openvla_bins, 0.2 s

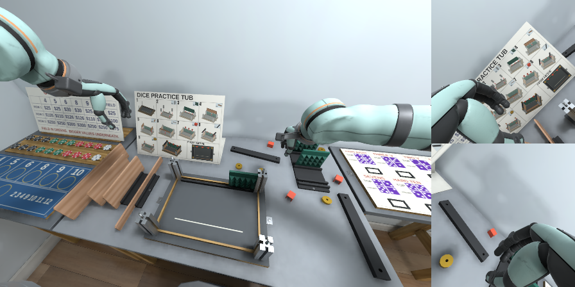R 234 19 478, 2 73 68, 21 -67 71, 22, tips 12 22 105, 20 56 105, 6 56 105. L -250 -63 371, 3 74 67, -20 66 -72, 39, tips 13 -13 104, 20 -65 105, 5 -65 105. Base. Camera 516, -3 -74 -67

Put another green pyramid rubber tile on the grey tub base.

160 123 138 128 127 127 69 128 128 128 128 128 128 128 128 128 128 128 128 128 128 128 125 128 128 128 128 128 128 128 128 128 128 128 128
